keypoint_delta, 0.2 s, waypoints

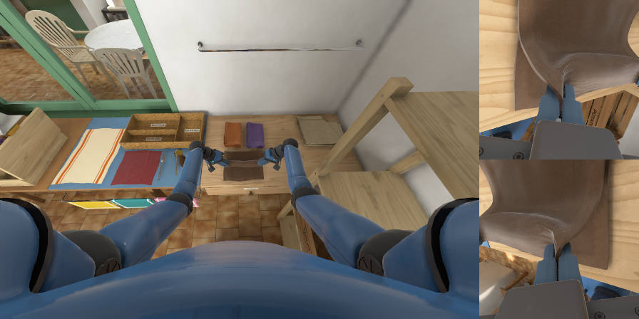R 122 830 494, -57 82 4, 82 57 6, 6. L -81 830 487, 57 82 8, 82 -57 -1, 7. Base. Head 0 58. Camera 1717, 0 85 53, 100 0 0

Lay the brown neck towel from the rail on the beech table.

R498515485509507500500499500 L503515485491506500498500500 B500500500
